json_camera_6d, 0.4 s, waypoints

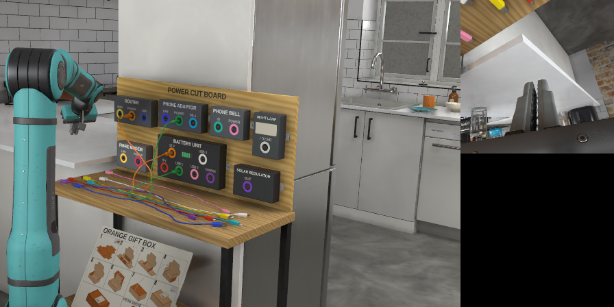R -548 -80 2080, -38 58 72, -86 8 -51, 4. Camera 545, 4 -98 -20
{"arm": {"position": [-0.548, -0.080, 2.080], "rotation": [0.353, 0.814, -0.462, -0.855, 0.081, -0.512], "gripper": 0.004}}

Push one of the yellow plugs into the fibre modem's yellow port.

{"arm": {"position": [-0.580, -0.012, 2.094], "rotation": [0.532, 0.792, -0.300, -0.632, 0.136, -0.763], "gripper": 0.007}}
